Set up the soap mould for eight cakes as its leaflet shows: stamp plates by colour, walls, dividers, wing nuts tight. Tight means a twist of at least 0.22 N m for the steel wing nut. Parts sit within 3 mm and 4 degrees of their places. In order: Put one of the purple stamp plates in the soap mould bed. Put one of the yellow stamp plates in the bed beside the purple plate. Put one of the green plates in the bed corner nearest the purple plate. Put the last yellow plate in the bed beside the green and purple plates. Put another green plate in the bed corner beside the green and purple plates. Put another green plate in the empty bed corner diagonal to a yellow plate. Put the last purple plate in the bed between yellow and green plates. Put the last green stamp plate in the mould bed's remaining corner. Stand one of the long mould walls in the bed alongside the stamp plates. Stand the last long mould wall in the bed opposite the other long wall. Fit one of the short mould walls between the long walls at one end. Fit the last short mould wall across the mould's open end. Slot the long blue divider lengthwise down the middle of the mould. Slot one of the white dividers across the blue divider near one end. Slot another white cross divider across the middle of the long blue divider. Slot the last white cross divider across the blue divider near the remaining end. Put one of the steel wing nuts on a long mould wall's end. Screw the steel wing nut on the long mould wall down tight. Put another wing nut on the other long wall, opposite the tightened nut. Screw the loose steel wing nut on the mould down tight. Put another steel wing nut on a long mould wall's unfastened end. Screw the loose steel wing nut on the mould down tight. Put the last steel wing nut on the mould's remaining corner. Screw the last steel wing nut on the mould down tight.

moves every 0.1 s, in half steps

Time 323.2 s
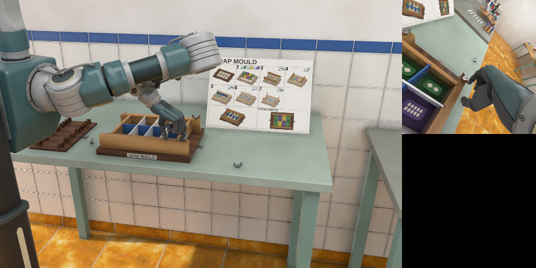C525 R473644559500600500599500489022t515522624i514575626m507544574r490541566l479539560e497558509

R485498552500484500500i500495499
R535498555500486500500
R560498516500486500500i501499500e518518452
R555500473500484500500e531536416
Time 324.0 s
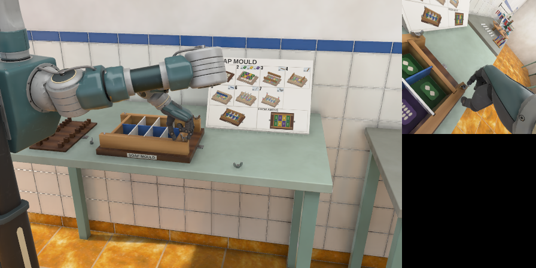C525 R482643559500600500599500510020t515522624i516572625m507544574r490541566l479539560e501565494

Ri499500500
hold
Ri499498500
hold
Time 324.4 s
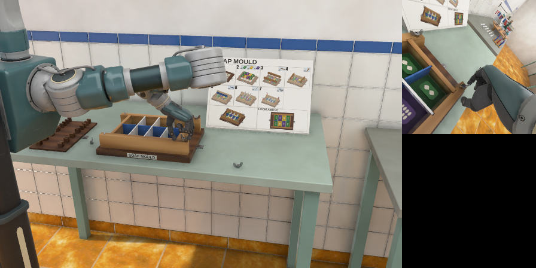C525 R482644559500600500599500510021t515522624i515573625m507544574r490541566l479539560e501565494

R485500491
R463502481i500497500
R439502488
R427500510i500495500
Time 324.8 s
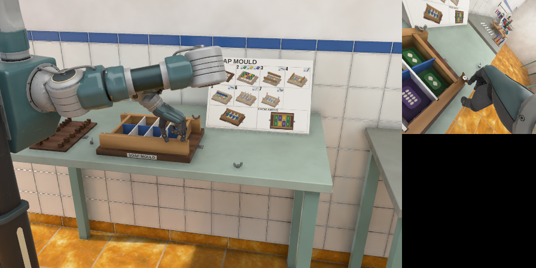C525 R474644557500600500599500510021t515522624i514573626m507544574r490541566l479539560e501565497

R452500541i501495500
R505500566i501498500
R546498550500500502500i500501500
R560498504
